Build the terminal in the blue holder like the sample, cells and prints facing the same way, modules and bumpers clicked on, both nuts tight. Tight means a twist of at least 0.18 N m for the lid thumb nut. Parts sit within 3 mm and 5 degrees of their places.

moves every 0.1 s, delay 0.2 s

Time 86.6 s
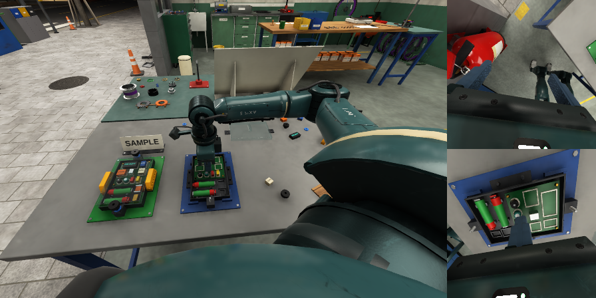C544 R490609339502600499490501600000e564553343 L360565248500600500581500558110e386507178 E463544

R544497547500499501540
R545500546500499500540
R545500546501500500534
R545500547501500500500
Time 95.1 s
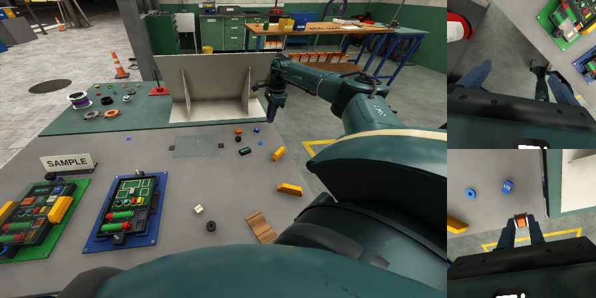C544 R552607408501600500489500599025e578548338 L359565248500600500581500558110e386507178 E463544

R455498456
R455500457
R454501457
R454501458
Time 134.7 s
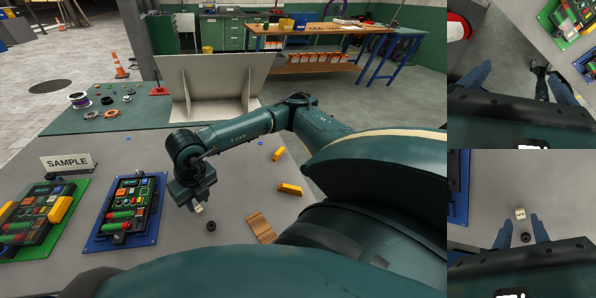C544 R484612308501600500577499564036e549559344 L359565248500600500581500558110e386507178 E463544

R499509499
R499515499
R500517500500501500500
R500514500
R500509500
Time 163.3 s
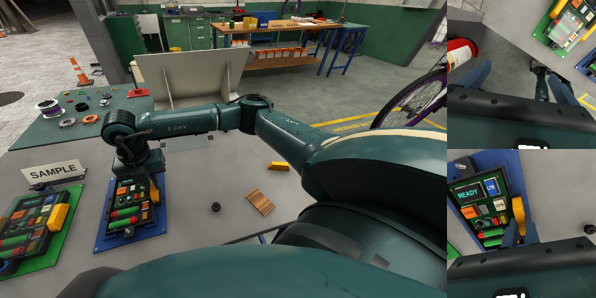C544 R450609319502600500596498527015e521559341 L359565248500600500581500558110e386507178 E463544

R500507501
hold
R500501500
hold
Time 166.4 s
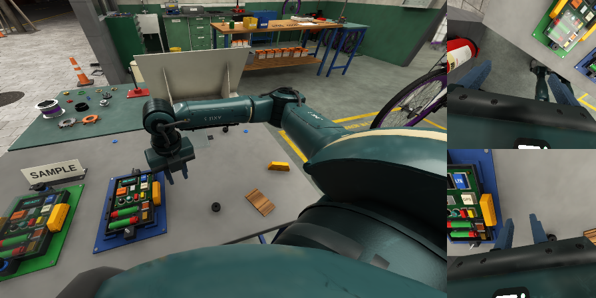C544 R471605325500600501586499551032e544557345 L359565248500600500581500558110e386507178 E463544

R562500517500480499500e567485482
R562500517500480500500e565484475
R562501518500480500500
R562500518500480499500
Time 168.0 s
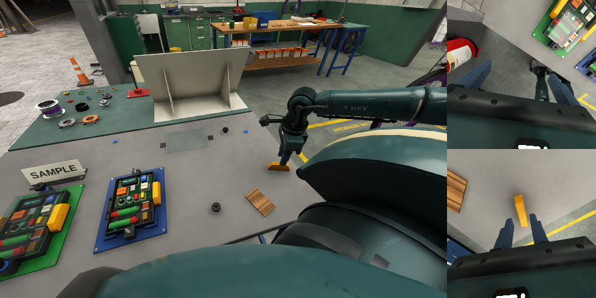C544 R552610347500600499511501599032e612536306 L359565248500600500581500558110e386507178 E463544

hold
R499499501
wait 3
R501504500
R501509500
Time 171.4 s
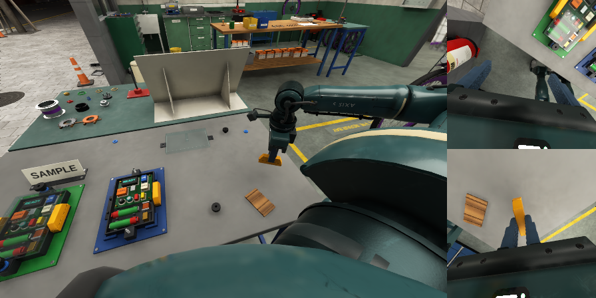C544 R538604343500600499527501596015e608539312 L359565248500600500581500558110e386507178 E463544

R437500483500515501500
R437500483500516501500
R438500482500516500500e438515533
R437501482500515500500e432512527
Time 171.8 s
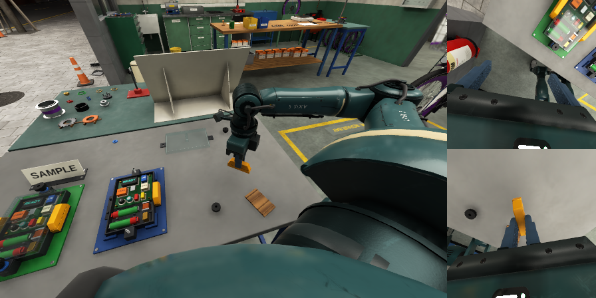C544 R511603336500600500547500588015e590547331 L359565248500600500581500558110e386507178 E463544

R437500482500515500500e431510520
R437500482500515501500e432508513
R438500482500515501500
R437500482500515500500
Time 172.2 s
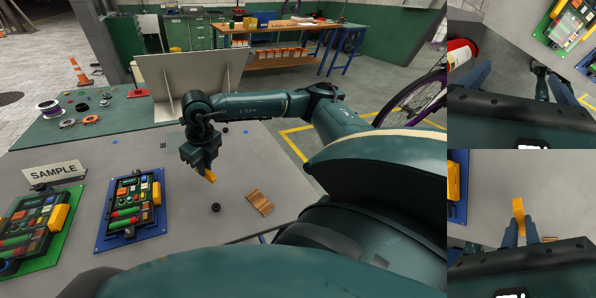C544 R484603328501600500566499575015e561553343 L359565248500600500581500558110e386507178 E463544

R437500483500515500500
R437500482500515501500
R438500482500515501500
R438500483500515500500
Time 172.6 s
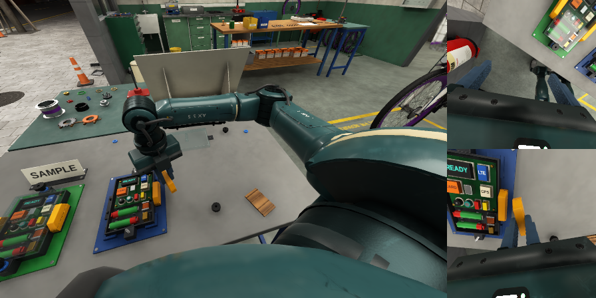C544 R457603321502600500581499559015e532555344 L360565248500600500581500558110e386507178 E463544

R439500483500514500500
R442501484501514501500
R451504486501512501500
R462507490500509501500
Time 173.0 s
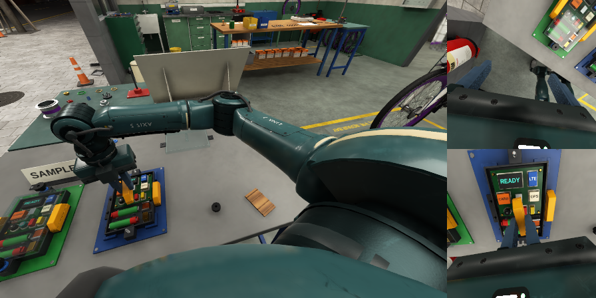C544 R431603314502600500592498540015e506555335 L360565248500600500581500558110e386507178 E463544

R477510495500506501500
R490511499500503500500
R497508500500501500500
R500505500
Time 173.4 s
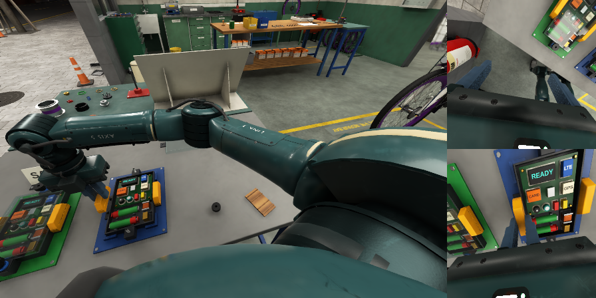C544 R417606310502600500596498528015e491554324 L360565248500600500581500558110e386507178 E463544

hold
R500502501
hold
hold
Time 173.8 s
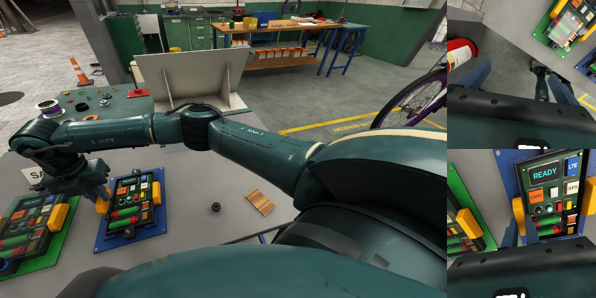C544 R417608310502600500596498528015e490555323 L359565248500600500581500558110e386507178 E463544

hold
R500503500
R500506499
R500507499
R500507500
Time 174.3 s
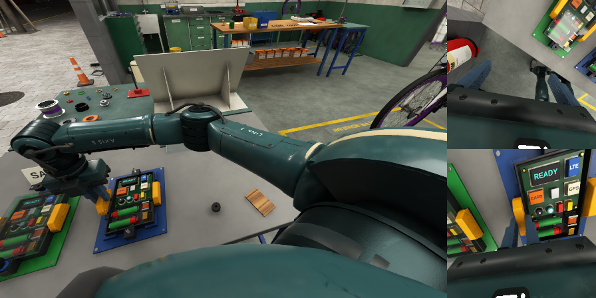C544 R417609310502600500596498528015e490555323 L359565248500600500581500558110e386507178 E463544

R500507500
R500507500
hold
hold
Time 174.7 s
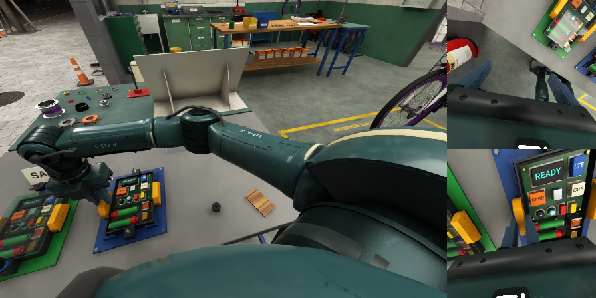C544 R417612310502600500596498528015e490557322 L359565248500600500581500558110e386507178 E463544

hold
R500502500
R500505500
R500509500
R500512500
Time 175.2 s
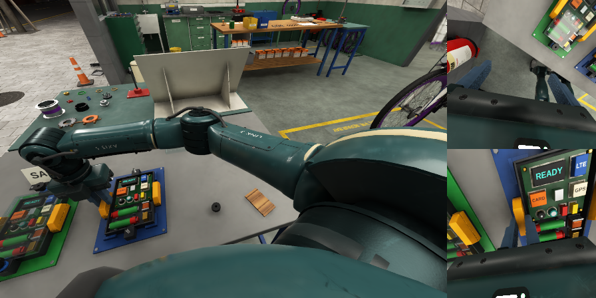C544 R417613310502600500596498528015e490558322 L359565248500600500581500558110e386507178 E463544

R500515500
R500517500499500500500
R500517500
hold
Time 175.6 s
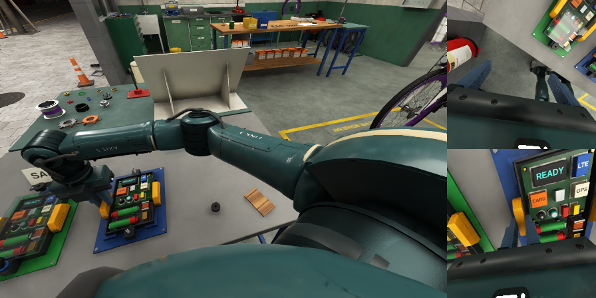C544 R416614310501600501596499528015e490558322 L359565248500600500581500558110e385507179 E463544

hold
R500510500
R500504500500500500500
R500501500
R500500500500500500510
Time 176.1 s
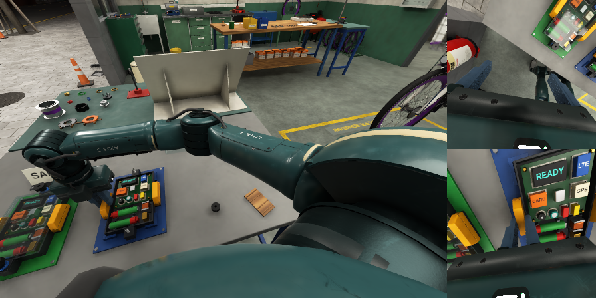C544 R416614310501600500596499528015e490558323 L359565248500600500581500558110e385507178 E463544

R500500500500500500505
hold
hold
hold
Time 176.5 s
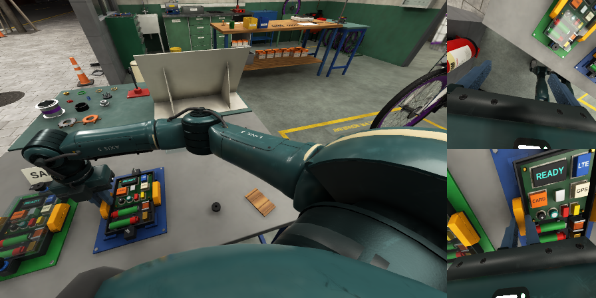C544 R417614310501600500596499528015e491558323 L359565248500600500581500558110e386507178 E463544

hold
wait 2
R500491500
R502483503
R511481518
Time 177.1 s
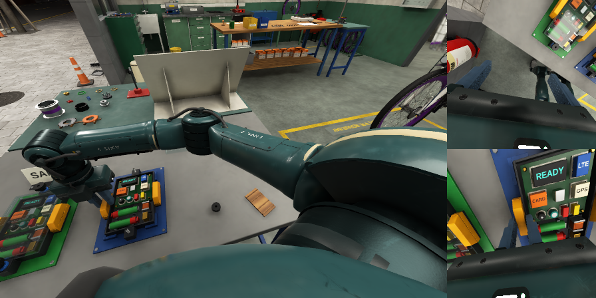C544 R417614310501600500596499528020e491558323 L359565248500600500581500558110e386507178 E463544

R521485535500501500508
R528491548
R531497552
R531500553499501500500
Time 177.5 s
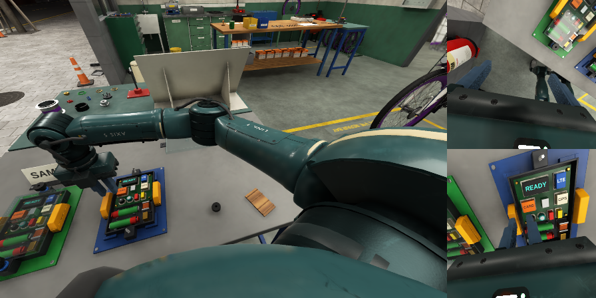C544 R421607317501600501596499527022e496555328 L360565248500600500581500558110e386507178 E463544

R531500553
R532500554
R531500554500501500500
R531500554
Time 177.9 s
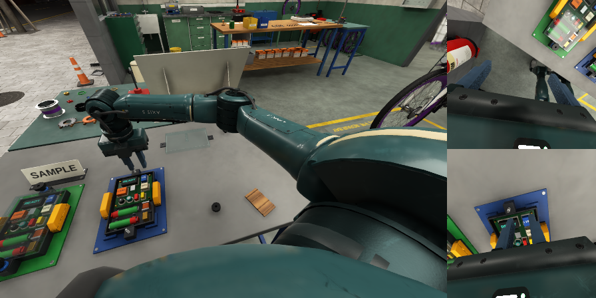C544 R435606340500600500597500526028e510554337 L359565248500600500581500558110e386507178 E463544

R532500553
R532500553501501500500
R531501552
R527503547500501499500
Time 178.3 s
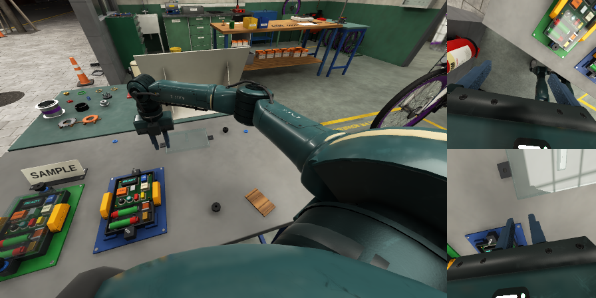C544 R448606363500600499597500525028e521552342 L359565248500600500581500558110e386507178 E463544

R523505539
R515508525
R508509513
R502507504
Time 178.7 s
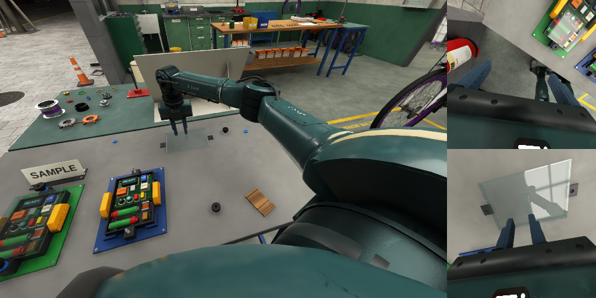C544 R460607383501600499597499524028e523551343 L359565248500600500581500558110e386507178 E463544

hold
hold
hold
hold
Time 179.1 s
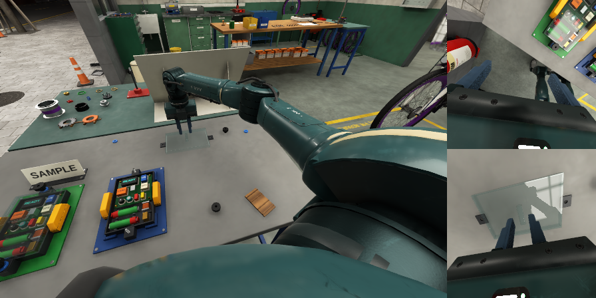C544 R462610386501600499597499524028e523552343 L359565248500600500581500558110e386507178 E463544

R500503500
R501508499
R501514499
R500516500
R499514500
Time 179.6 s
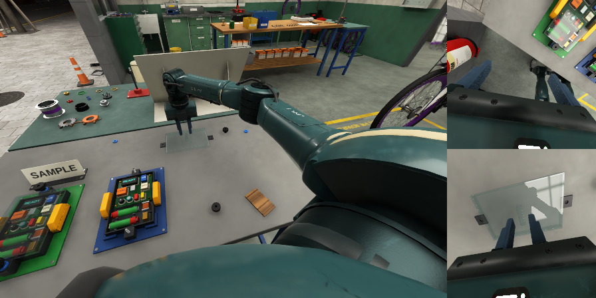C544 R462611386501600499597499524028e523553342 L359565248500600500581500558110e386507178 E463544

R500509500
R500504500
hold
hold
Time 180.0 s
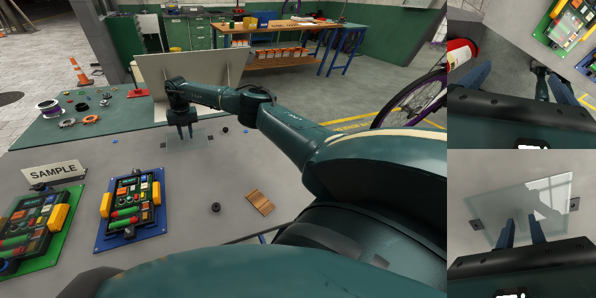C544 R462617386501600499597499524028e522555342 L359565248500600500581500558110e386507178 E463544

R500500500500501500472
hold
hold
hold
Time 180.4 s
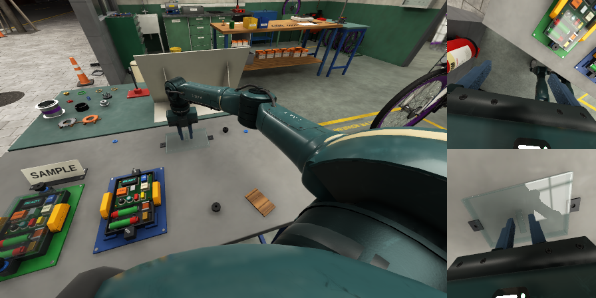C544 R462617386501600499597499524024e522555342 L359565248500600500581500558110e386507178 E463544

hold
hold
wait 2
R500492500
R500483499500498501500
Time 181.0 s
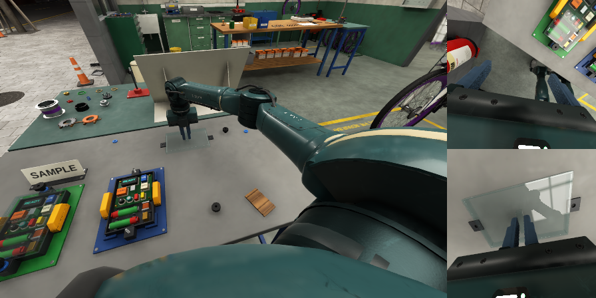C544 R462617386501600499597499523011e522555342 L359565248500600500581500558110e386507178 E463544

R497469493500491501500
R494461485500482500500
R487464469500474500500
R481475453500468500500
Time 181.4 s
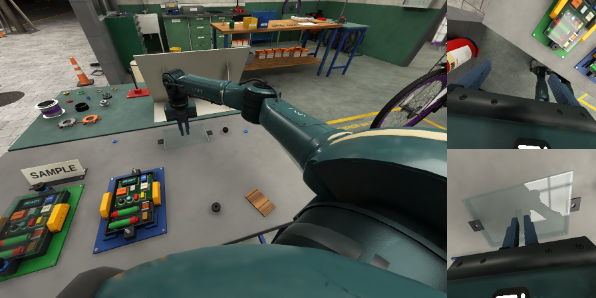C544 R461608384500600499595500532011e524552343 L359565248500600500581500558110e386507178 E463544

R478487445500466500500
R477495443500466500500
R476499442499466500500
R476500441499466500500
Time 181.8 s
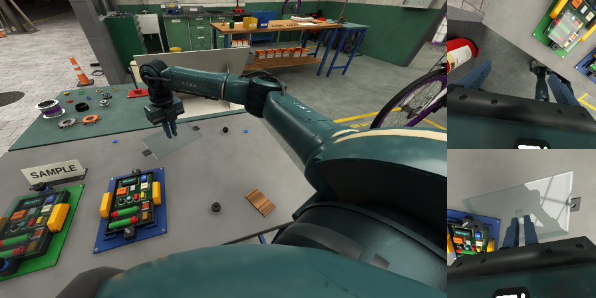C544 R454599364500600500570499572011e526548344 L359565248500600500581500558110e386507178 E463544

R476500441500466500500
R477500442500466500500
R477500443500466500500
R479501447499469500500
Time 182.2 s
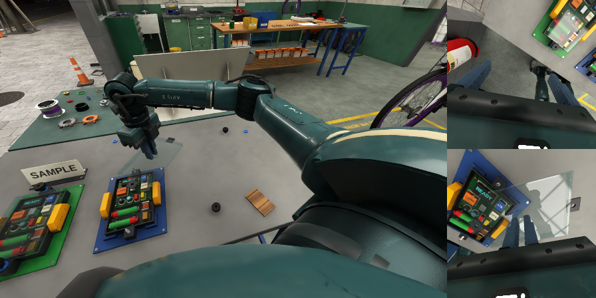C544 R443599339501600500526499597011e520549342 L359565248500600500581500558110e386507178 E463544

R482503456499474500500
R486507466500479500500
R492509480500486500500
R497510491500493500500
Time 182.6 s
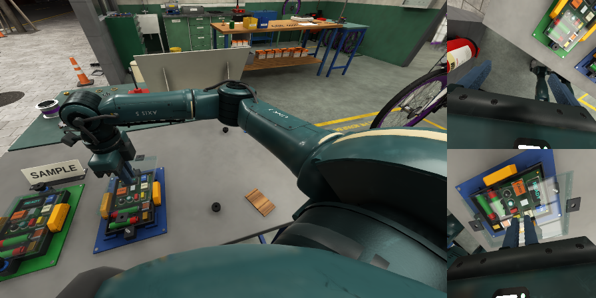C544 R435600318501600500482500598011e509550337 L360565248500600500581500558110e386507178 E463544

R499507498500498500500
R499504500
R500502501
hold
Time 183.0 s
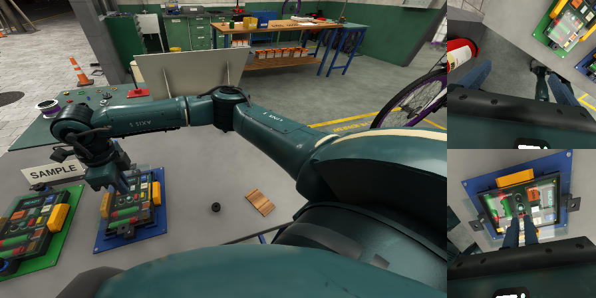C544 R433603314501600500473500596011e505551335 L359565248500600500581500558110e386507178 E463544

hold
R500500500
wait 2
R500501501
R500503501
R501504501
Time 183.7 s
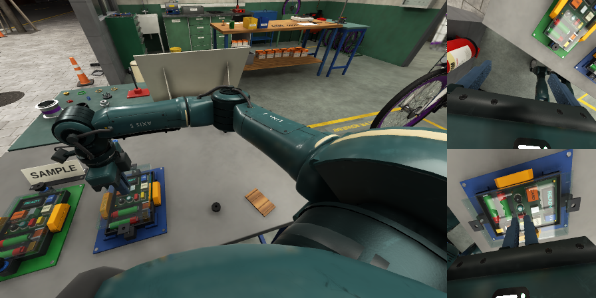C544 R433604315501600500473500596011e506552335 L359565248500600500581500558110e386507178 E463544

R501504500
R500504500
R500505500
R500504500
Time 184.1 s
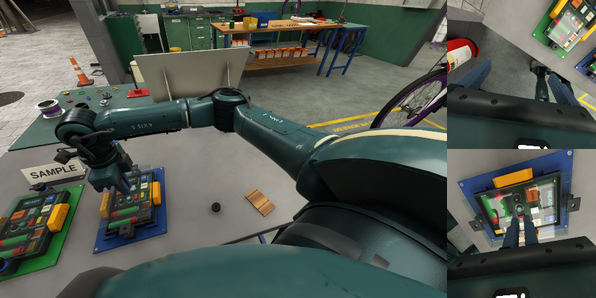C544 R434606315501600500473500596011e506553335 L359565248500600500581500558110e386507178 E463544

hold
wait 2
R500501500
R500503500
R500506500
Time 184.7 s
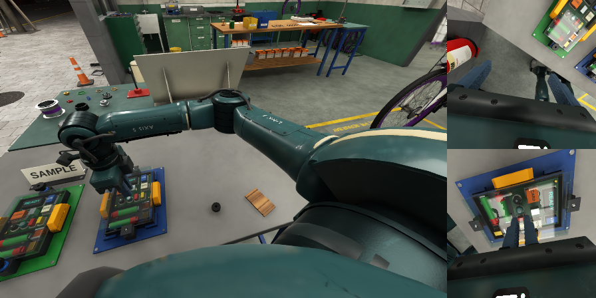C544 R434607315501600500473500596011e506553335 L359565248500600500581500558110e386507178 E463544

R500507500
R500505500
R500503500500499500510
R500502500500499500508
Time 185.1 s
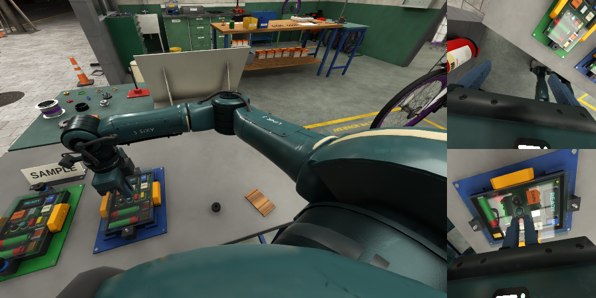C544 R434610315501600500473500596011e506554335 L359565248500600500581500558110e386507178 E463544

hold
hold
hold
hold
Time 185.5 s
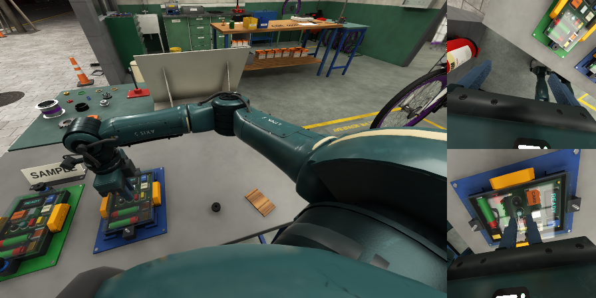C544 R434610315501600500472500596019e506555335 L359565248500600500581500558110e386507178 E463544

R500491500
R502482502500502500500
R515479514500508500500
R530482528500515500500
R541490539500520500500
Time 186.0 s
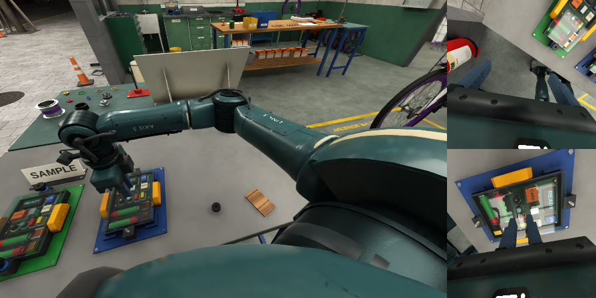C544 R434606316501600500474500597019e506553335 L360565248500600500581500558110e386507178 E463544

R545496543500521500517
R546500544500521499500
R547500544500521499500
R547500544500521500500
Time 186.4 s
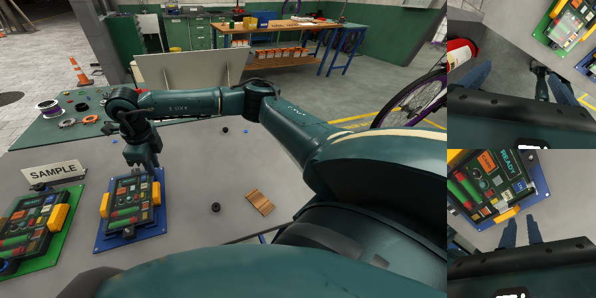C544 R452602332501600500503500600026e523551343 L359565248500600500581500558110e386507178 E463544

R547500544500521500500
R546500544500521500500
R546500544500521500500
R547500544500521499500
